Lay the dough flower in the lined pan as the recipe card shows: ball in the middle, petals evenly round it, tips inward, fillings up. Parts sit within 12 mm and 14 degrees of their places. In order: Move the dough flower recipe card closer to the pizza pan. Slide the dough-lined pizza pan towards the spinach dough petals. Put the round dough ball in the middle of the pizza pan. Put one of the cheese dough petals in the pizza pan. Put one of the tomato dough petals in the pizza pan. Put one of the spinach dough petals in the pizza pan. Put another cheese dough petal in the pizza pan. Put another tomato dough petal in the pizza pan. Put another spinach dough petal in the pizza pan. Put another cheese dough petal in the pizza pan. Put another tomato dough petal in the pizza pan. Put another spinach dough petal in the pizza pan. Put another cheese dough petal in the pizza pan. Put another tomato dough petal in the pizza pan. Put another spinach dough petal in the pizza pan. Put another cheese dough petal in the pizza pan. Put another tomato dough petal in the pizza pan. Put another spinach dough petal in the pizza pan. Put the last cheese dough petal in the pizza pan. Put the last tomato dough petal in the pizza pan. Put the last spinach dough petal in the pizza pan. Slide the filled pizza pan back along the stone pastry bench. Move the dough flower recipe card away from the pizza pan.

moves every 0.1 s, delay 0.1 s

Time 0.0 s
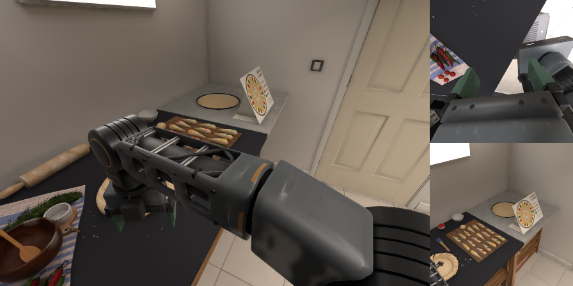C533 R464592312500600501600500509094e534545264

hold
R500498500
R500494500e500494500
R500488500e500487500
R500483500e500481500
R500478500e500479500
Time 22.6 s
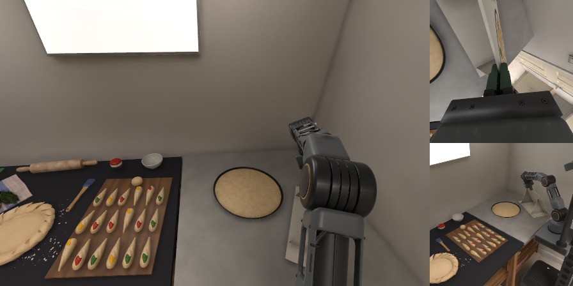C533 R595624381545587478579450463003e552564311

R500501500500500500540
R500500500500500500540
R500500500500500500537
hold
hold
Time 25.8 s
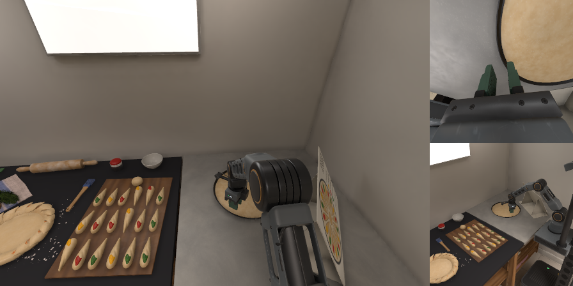C533 R520670387501600501553499585024e531570318

hold
hold
R500500500
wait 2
R501504501
R501508501500501500500
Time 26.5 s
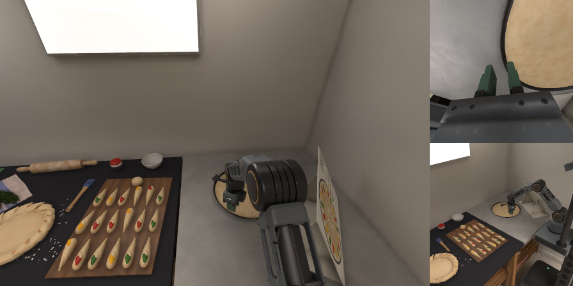C533 R519672387500600500551500586024e530572320

R501515501
R500520501500501500500
R500522500
R500518500
R500513500
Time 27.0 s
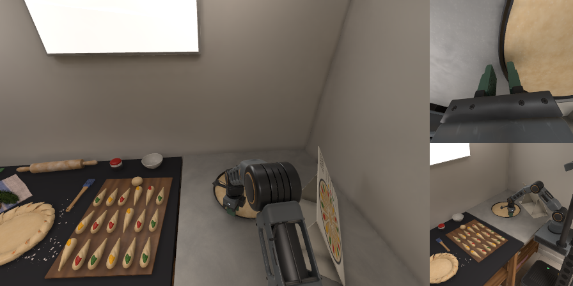C533 R519681388500600500552500585024e530576323

R500508500
R500504500
hold
R500500500500500500476
hold
hold
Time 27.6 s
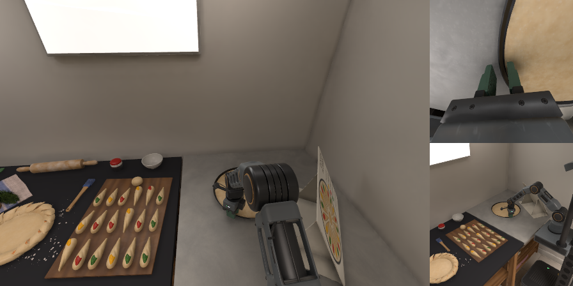C533 R519684388500600500552500585024e529579325

hold
hold
hold
hold
hold
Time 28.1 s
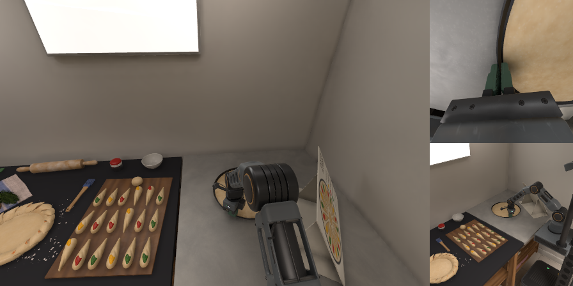C533 R519684388500600500552500586005e529579325

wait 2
R498499496
R495499492
R491500485
R488501479
R488500480
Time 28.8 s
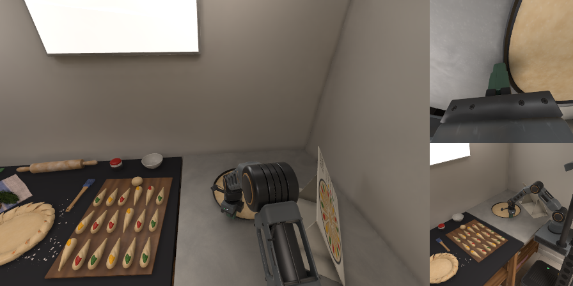C533 R517684384500600500552500585000e528577323

R504500507
R509500516500500500500
hold
hold
hold
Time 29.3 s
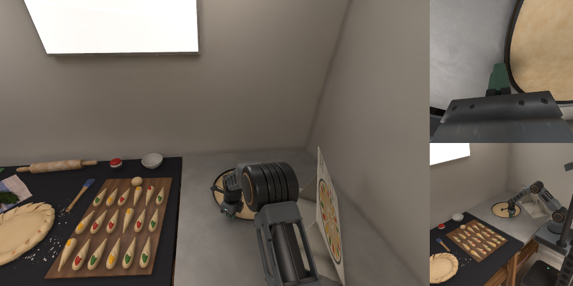C533 R517684384500600500552500585000e528576323

R501495500
R501491500500500500524
R501492502
R501496504
R502499505500499500500
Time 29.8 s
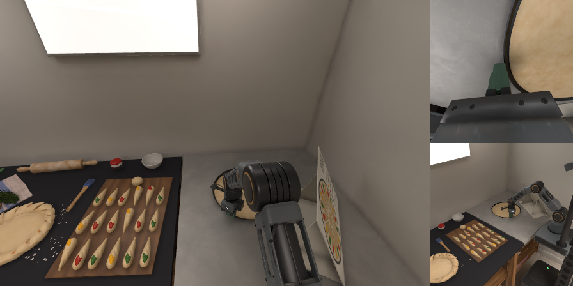C533 R517682385500600500552500585000e528575322

R502500504
hold
hold
hold
hold
hold
